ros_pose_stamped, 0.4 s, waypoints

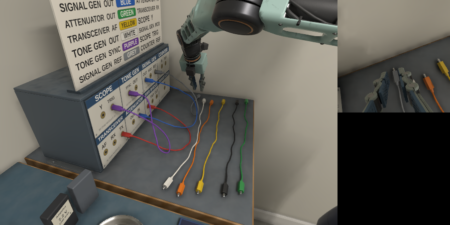R 660 -271 68, 11 -50 -86, -98 -21 -1, 23. Camera 235 477 440, 54 -67 -51, -79 -62 -3
pose: {position: {x: 0.6603, y: -0.2711, z: 0.0679}, orientation: {x: 0.750, y: -0.607, z: 0.207, w: 0.163}}
gripper: {position: 0.0225}

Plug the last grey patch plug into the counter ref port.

pose: {position: {x: 0.6617, y: -0.2711, z: 0.0409}, orientation: {x: 0.750, y: -0.607, z: 0.206, w: 0.164}}
